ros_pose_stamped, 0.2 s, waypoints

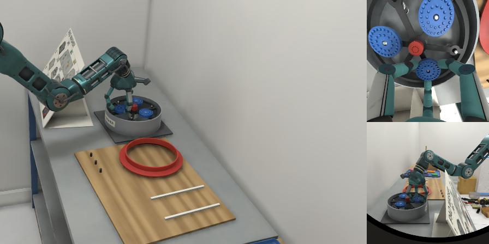R 576 218 88, 0 0 -100, -73 -68 0, 50, tips 0 -32 152, 28 16 152, -30 17 152. Base. Camera 75 -1301 945, 40 78 -49, 91 -39 13
pose: {position: {x: 0.5762, y: 0.2175, z: 0.0875}, orientation: {x: 0.916, y: -0.400, z: 0.000, w: 0.001}}
gripper: {position: 0.0497}
thumb: {thumb_x: 0.0000, thumb_y: -0.0320, thumb_z: 0.1516}
index: {index_x: 0.0282, index_y: 0.0163, index_z: 0.1516}
middle: {middle_x: -0.0302, middle_y: 0.0174, middle_z: 0.1519}
base: {forward: 0.0000, left: 0.0000, turn_left: 0.000}

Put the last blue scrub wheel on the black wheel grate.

pose: {position: {x: 0.5761, y: 0.2173, z: 0.0845}, orientation: {x: 0.916, y: -0.400, z: 0.000, w: 0.000}}
gripper: {position: 0.0349}
thumb: {thumb_x: 0.0000, thumb_y: -0.0167, thumb_z: 0.1462}
index: {index_x: 0.0091, index_y: 0.0054, index_z: 0.1432}
middle: {middle_x: -0.0105, middle_y: 0.0062, middle_z: 0.1443}
base: {forward: 0.0001, left: 0.0000, turn_left: 0.000}
